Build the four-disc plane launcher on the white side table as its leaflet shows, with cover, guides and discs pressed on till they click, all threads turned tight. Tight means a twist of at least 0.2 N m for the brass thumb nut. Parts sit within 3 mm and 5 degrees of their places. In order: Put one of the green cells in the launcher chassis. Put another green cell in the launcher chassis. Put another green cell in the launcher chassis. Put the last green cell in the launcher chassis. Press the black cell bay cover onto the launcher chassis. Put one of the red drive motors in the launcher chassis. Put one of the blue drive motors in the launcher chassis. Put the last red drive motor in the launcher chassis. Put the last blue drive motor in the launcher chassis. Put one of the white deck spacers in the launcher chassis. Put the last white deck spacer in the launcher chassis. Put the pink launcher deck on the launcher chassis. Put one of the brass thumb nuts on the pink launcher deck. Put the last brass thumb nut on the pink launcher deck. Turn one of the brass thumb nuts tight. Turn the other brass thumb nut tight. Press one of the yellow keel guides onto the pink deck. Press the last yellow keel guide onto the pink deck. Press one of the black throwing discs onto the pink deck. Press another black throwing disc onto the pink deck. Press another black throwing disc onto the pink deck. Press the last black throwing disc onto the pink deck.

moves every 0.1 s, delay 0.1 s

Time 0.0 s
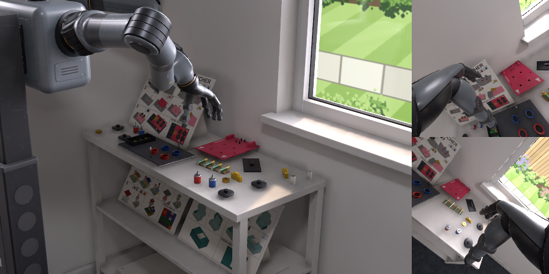C519 R498637697500600501570499571096t517487622i529606624m506607625r482607621e470551597 L472622795499600500430500429096t517513622i529394623m506393625r482393621e371556804

hold
L500504499497498500500
R501502499 L499511498492494500500
R501504498e499505498 L500517494485489498500
R502505498e499506498 L503521490478485497500
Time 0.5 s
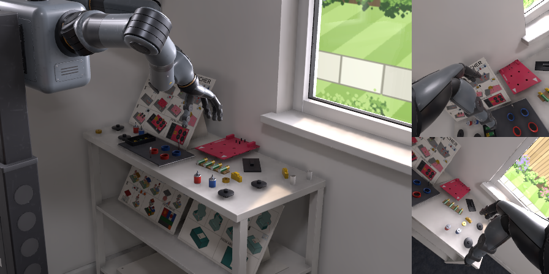C519 R499637696500600501570499571096t517487622i529606624m506607625r482607621e470551597 L471625794500600492434494425096t517513622i529394623m506393625r482393621e371558804

R502505498e499506498 L505524487472481496500
R503507497e499507498 L506525484468477496500
R503508497e499507497 L507525484466474496500
R502508496e499506498 L507523485465473497500
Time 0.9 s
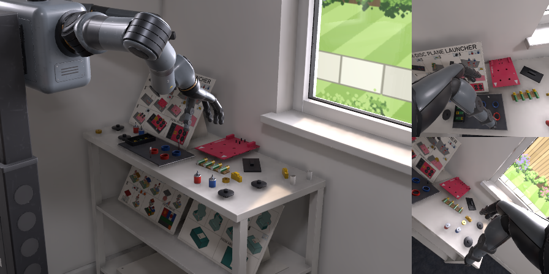C519 R500640695500600501570499571096t517487622i529606624m506607625r482607621e469554596 L474635787514587453458462417096t517513622i529394623m506393625r482393621e370569804

R502508496e500504500 L506522486465473497500
R503508496e501501501 L505520487466473498500
R503508496e501502502 L503519488466473499500
R502507497 L501518489465473500500
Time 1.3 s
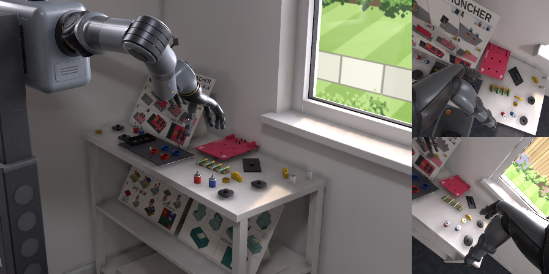C519 R501643694500600501570499572096t517487622i529606623m506607625r482607621e469555596 L478642780537559429484428432096t517513622i529394623m506393625r482393621e367583801

R502507497 L499518488465473501500
R503507496 L497517488465473501500
R503508496 L495516486465474501500
R502508497 L492514485465475502500
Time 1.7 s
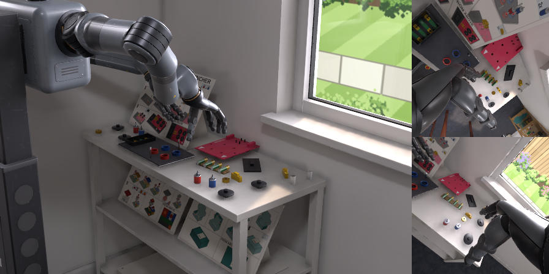C519 R502647692500600501570499571096t517487622i529606623m506607625r482607621e469556596 L478649774570517431506402482096t517513622i529394623m506393625r482393621e361598796

R502508496 L489513485465475503500
R503507496 L487511485465475503500
R503508496 L486508485464475503500
R503508497 L485505487464475504500
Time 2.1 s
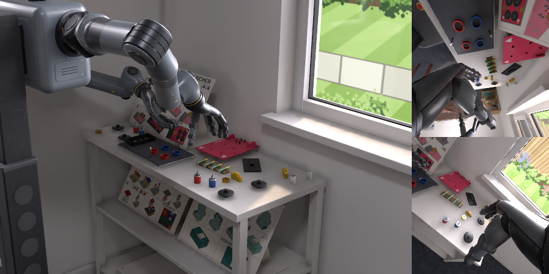C519 R503650691500600501570499571096t517487622i529606623m506607625r482607621e470557596 L475653770590494456508405530096t517513622i529394623m506393625r482393621e349611788

R502507497 L484503488464475504500
R502507497 L484501490464475504500
R503508496 L484500492464475505500
R503508496 L484499495465475506500
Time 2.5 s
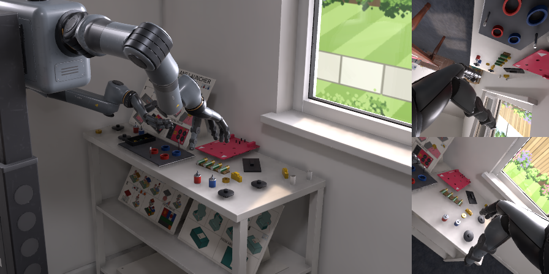C519 R504654690500600501570499572096t517487622i529606623m506607625r482607621e470559596 L468654766599489503491439579096t517513622i529394623m506393625r482393621e336621776

R503508497 L484499498465474506500
R503508497 L485498500466474507500
R503507497 L485498502466475507500
R502508497 L485499503466474508500
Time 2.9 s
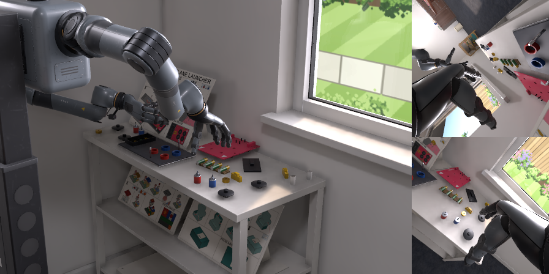C519 R505657689500600501570499572096t517487622i529606623m506607625r482607621e469562596 L462654766592507538465477591096t517513622i529394623m506393625r482393621e325625765

R503508497 L485500504466473509500
R503508496 L484501504466473509500
R503507496 L483501503467473509500
R503507497 L482501501467474510500
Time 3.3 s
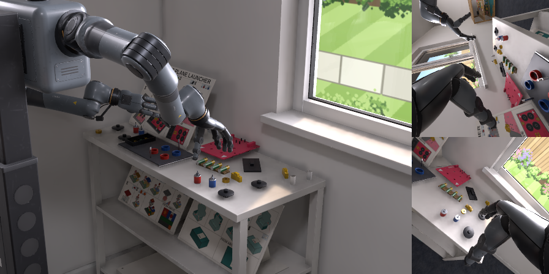C519 R507661687500600501570499572096t517487622i529606623m506607625r482607621e469565595 L454656769566548558428517568096t517513622i529394623m506393625r482393621e319625761

R503508497e501504501 L481500498467474511500
R503508497 L479499496468473511500
R503508496 L478498493469473512500
R502508496 L476497490469473512500
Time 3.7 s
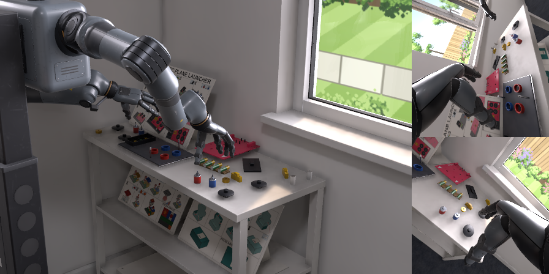C519 R508664686500600501570499572096t517487622i529606623m506607625r482607621e468567595 L444657768534582545406526523096t517513622i529394623m506393625r482393621e317626757

R502507497 L475494487470474512500
R503506497 L475493486472477513500
R502505498 L479494488477481512500
R502504499 L484494491483486509500
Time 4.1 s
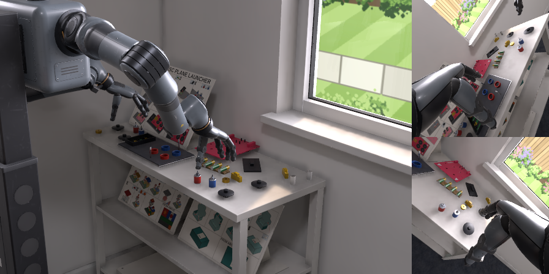C519 R509667684500600501570499572096t517487622i529606623m506607625r482607621e468570595 L434656762509598516402512483096t517513622i529394623m506393625r482393621e319630747

R501503499 L490496494490492505500e506506487
Le503504493
L499499500500499501500
hold
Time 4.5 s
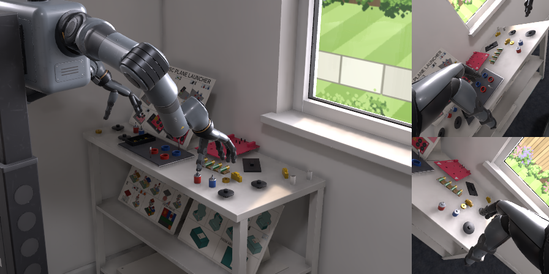C519 R509668684500600501570499571096t517487622i529606623m506607625r482607621e467571595 L429654758499600499405499469096t517513622i529394623m506393625r482393621e321632741

hold
B502500505
B507500516
B513500533
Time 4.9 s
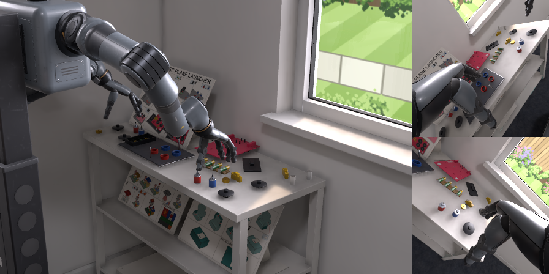C519 R509668684500600501570499572096t517487622i529606623m506607625r482607621e468571595 L429654758499600500405499468096t517513622i529394623m506393625r482393621e322632742

R502500503 B519501549
B525501562
R500500504499499500500 L500501503 B528502568
R499501502 B529502570
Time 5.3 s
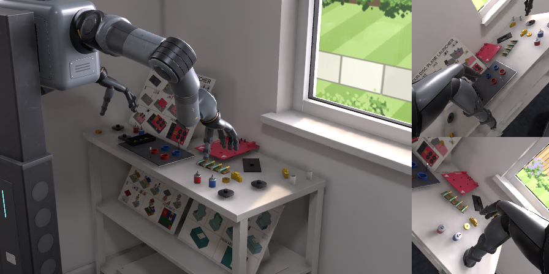C519 R513668713500600501558499582096t517487622i529606623m506607625r482607621e483571614 L422654773499600500411499454096t517513622i529394623m506393625r482393621e319632740

B529502571
B528502565
B524501557
B519501545
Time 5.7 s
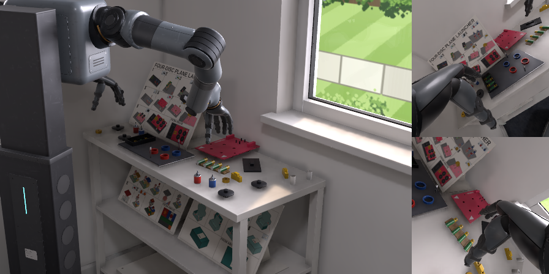C519 R512668746500600501541500591096t517487622i529606623m506607625r482607621e502571648 L411654789499600499421499439096t517513622i529394623m506393625r482393621e316632737

R500499498 L500500499 B513501530
B506500514
R500499496
hold
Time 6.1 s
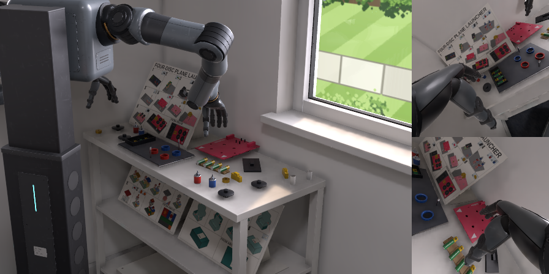C519 R508668764500600500532500595096t517487622i529606623m506607625r482607621e509571666 L404654797499600499428499431096t517513622i529394623m506393625r482393621e314632736

R500500499500501500500
L501500501
R500500502
hold
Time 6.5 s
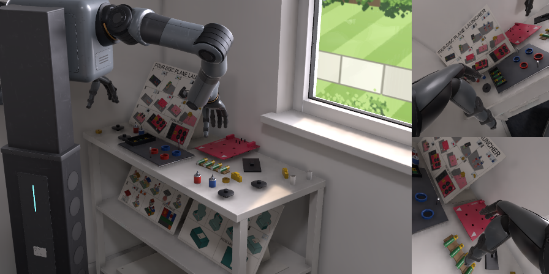C519 R509668763500600500533500594096t517487622i529606623m506607625r482607621e509571665 L404654796499600500427499431096t517513622i529394623m506393625r482393621e314632736

hold
hold
Rm500496500
Rm500476498r501485501
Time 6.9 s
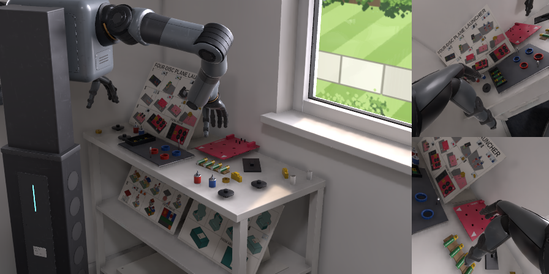C519 R509668763500600500533500594096t517487622i529606623m506607625r482607621e509571665 L404654796499600500427499431096t517513622i529394623m506393625r482393621e314632736

Rm500449481r504457493
Ri500499500m500444457r505438466
Rm500464456r503450449
Rm500486472r501476457
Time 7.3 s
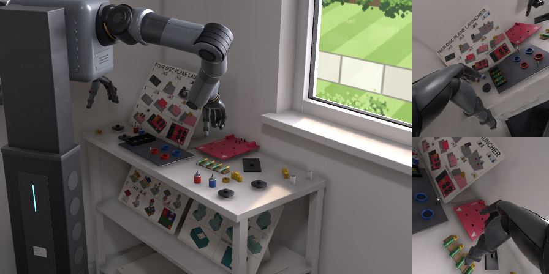C519 R509668763500600500533500594074t517487622i529605624m506550596r487552603e509571665 L404654796499600499427499431096t517513622i529394623m506393625r482393621e314632736

hold
Rm500498495r500499493
Rt500501500i499496501r500500495
R502502497500497500500t500507502i499488502m500500497
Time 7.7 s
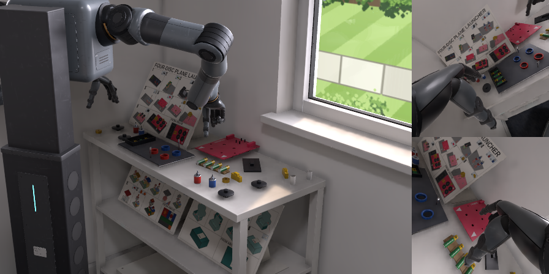C519 R509668763500600500533500594071t517487622i529605624m506544577r487540570e509571665 L404654796499600499427499431096t517513622i529394623m506393625r482393621e314632736

R503505493500493500500t500512502i498484501
R505509488501488501500t500514501i499486500
R508513485501483501500i499489500
R511517481501478501500t500506500i499489500
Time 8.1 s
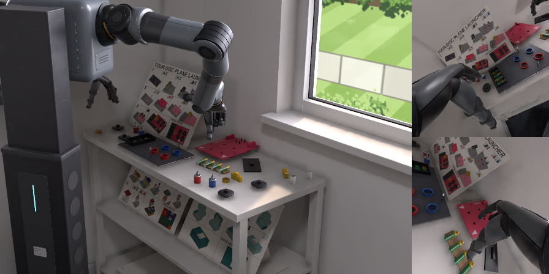C519 R510671760499600501520499598051t517498624i527588625m506544575r487540567e509569664 L404654796499600499427499431096t517513622i529394623m506393625r482393621e314632736

R512519479501475501500i499487500
R513519477501474502500t500502498i499488500
R514517477501474502500t500508499i499488500
R513514478501475501500t500511500i499488500
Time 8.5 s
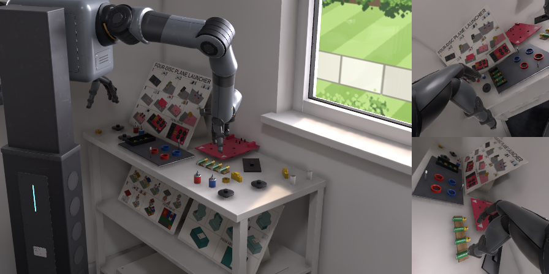C519 R516679751498600503484497599038t517504624i526574625m506544575r487540567e510567666 L404654796499600500427499431096t517513622i529394623m506393625r482393621e314632736

R512512480501477501500t500511500i500494500
R508512485501483501500t500511500i500495500
R505513491501489501500t500510500
R502509495500494500500t500511500
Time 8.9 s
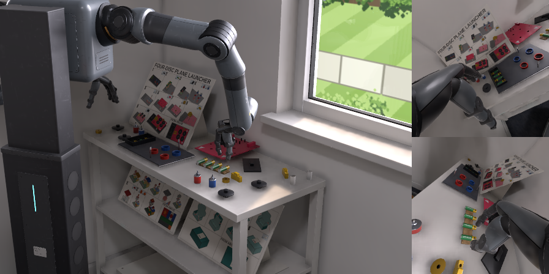C519 R520684743496600504455495589020t517517624i525565625m506544575r487540567e512570670 L404654796499600500427499431096t517513622i529394623m506393625r482393621e314632736

hold
Rt500505499i499493498m500500499r500500499
Rt500501500i500500499m500501500r500500501
R500500500t500501500i500501500m500500501r500500501
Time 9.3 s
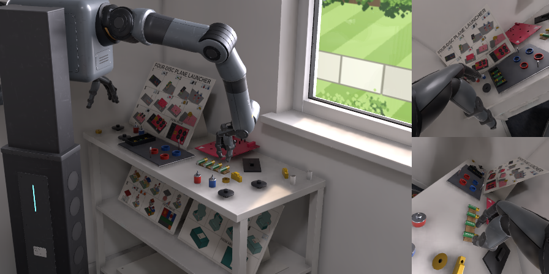C519 R520686743496600504452495588009t517526623i525560624m506544575r487540566e512572671 L404654796499600499427499431096t517513622i529394623m506393625r482393621e314632736

Rt500508498i499495498m500500499r500500499
Rt501516496i499485495m500500497r500500497
Rt500500501i500502501m500499500r500501500
R500504500t500498501i501505502m500500501r500500501 L500500500
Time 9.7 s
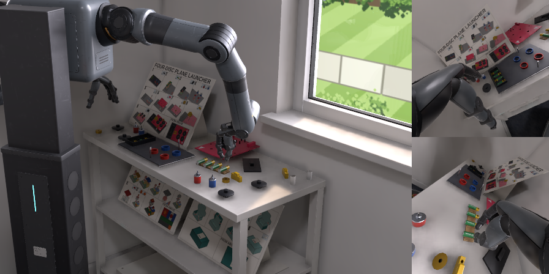C519 R520686743496600504452495588000t517536621i524552621m506544573r487540565e512572671 L404654796499600499427499431096t517513622i529394623m506393625r482393621e314632736

R500513501t499493502i501511503
R501520502
R501521502
R500517501
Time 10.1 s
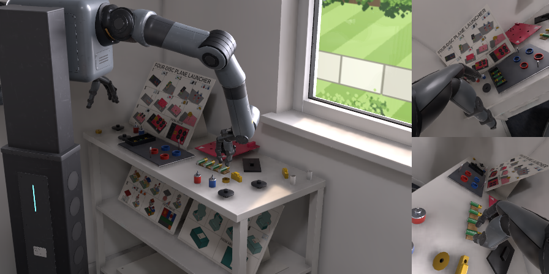C519 R520692743496600504452495588007t517530623i525563624m506544575r487540567e511577672 L404654796499600500427499431096t517513622i529394623m506393625r482393621e314632736

R499512500
R500508499500500500500
R500504500
hold
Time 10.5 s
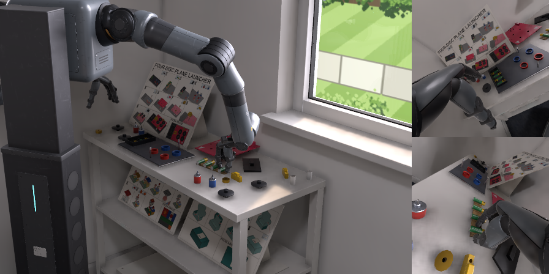C519 R520697743496600504452494588007t517530623i525563625m506544575r487540567e510583673 L404654796499600499427499431096t517513622i529394623m506393625r482393621e314632736

R500500500
Rt500504500i500501500
hold
Rt500504500
Rt500504500i500501500
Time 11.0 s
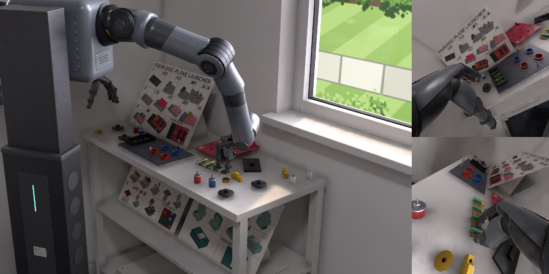C519 R520697743496600504452495588005t517532623i525564624m506544575r487540567e510583673 L404654796499600499427499431096t517513622i529394623m506393625r482393621e314632736

Rt501500500
Rt501503499i500496499m500500499r500500499
Rt501504499i500494499m500500497r500500497
hold
Rt500504499m500500497r500500497
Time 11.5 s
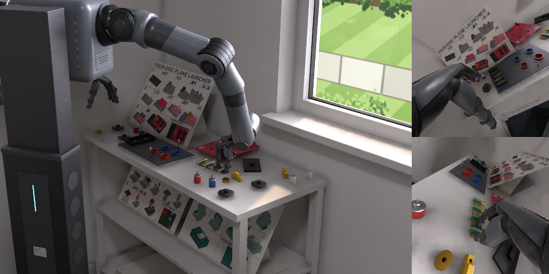C519 R520697743496600504452495588003t517534623i525563624m506544574r487540566e510583673 L404654796499600499427499431096t517513622i529394623m506393625r482393621e314632736

Rt500505499i500496499m500500497r500500497
Rt501507498i500495498m500500497r500500497
Ri500494498m500500497
Rt501503499i500497499m500500499r500500499
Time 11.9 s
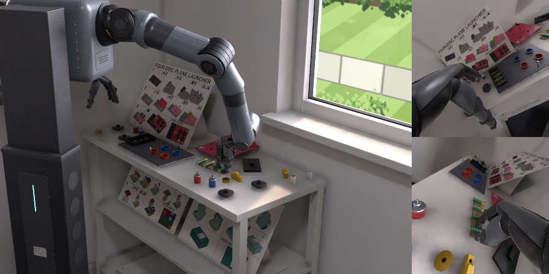C519 R520697743496600504452495588001t517536623i525561624m506544570r487540562e510583673 L404654796499600499427499431096t517513622i529394623m506393625r482393621e314632736

Rt500499500i500501500m500500502r500500502
R500501501t500498500i500502500
R500502501i500504501m500500505r500500504
Rt501503499i500500501r500500504
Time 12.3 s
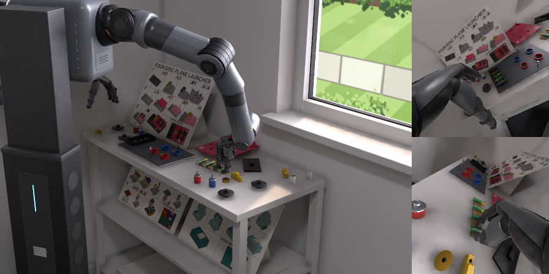C519 R520697743496600504452495588001t517535623i525561624m506544570r487540562e510583673 L404654796499600499427499431096t517513622i529394623m506393625r482393621e314632736

Rt501506499i500496500m500500501r500500501
Rm500500497r500501498
Rr500500497
Rt501506499i500496499m500500497r500500497
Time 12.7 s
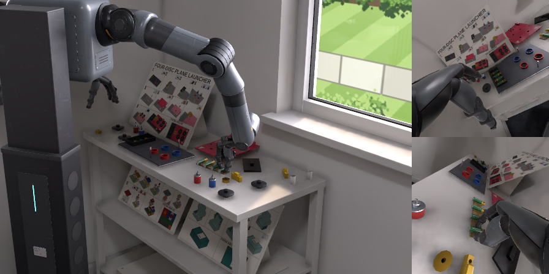C519 R520697744496600504452494588001t517535623i525561624m506544572r487540564e510583673 L404654796499600500427499431096t517513622i529394623m506393625r482393621e314632736

Rm500500498r500501498
Rt501507498i500495498m500500498r500501498
R500499500t501509498i500493498m500500497r500501498
R499494500
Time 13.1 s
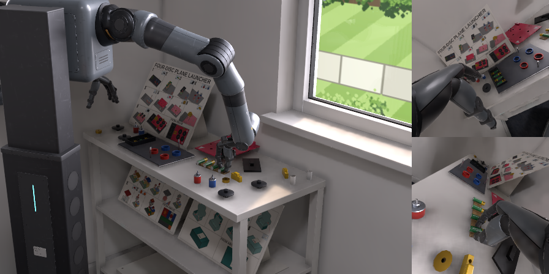C519 R520697744496600504452495588001t517535623i525561624m506544569r487541561e510583673 L404654796499600500427499431096t517513622i529394623m506393625r482393621e314632736

R500484500t501510497i499492498m500500497r500501497
R500472500
R493465506501497499500i499490497m500501498
R483463515502491498500
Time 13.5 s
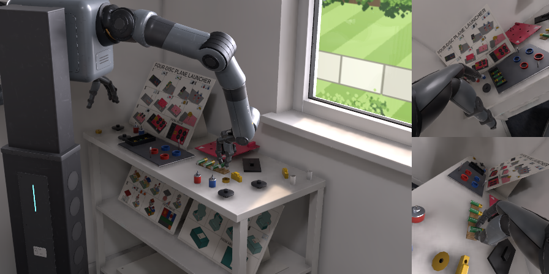C519 R520690744496600504452495588000t516537623i525561625m506544566r487542558e511576672 L404654796499600499427499431096t517513622i529394623m506393625r482393621e314632736

R473472527502486497500
R464485536503481495500
R459494541503479494500
R458498541503478493500
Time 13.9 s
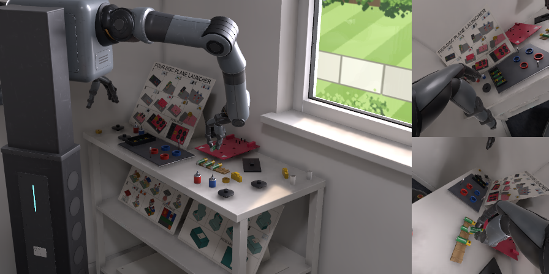C519 R509679754501600507436495577000t515537623i525560624m506545565r487542558e514568676 L404654796499600500427499431096t517513622i529394623m506393625r482393621e314632736

R459499542503478493500t503510497m500500499r500501499
R458500541502478493500
R458499541501478492500
R458499542501478491500
